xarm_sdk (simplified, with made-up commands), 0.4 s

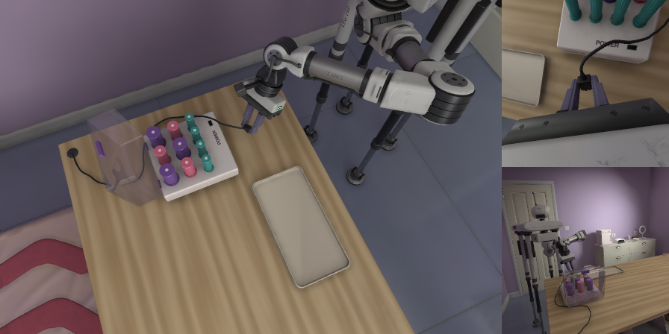R 683 -40 88, 47 3 -88, 4 -100 -2, 23. Base. Camera 1021 330 959, -27 -29 -92, -73 68 0
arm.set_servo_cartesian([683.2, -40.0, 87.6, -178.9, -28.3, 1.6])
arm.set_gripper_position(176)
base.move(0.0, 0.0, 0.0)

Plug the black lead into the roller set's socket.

arm.set_servo_cartesian([702.7, -79.5, 100.2, -178.9, -45.6, -2.0])
arm.set_gripper_position(2)
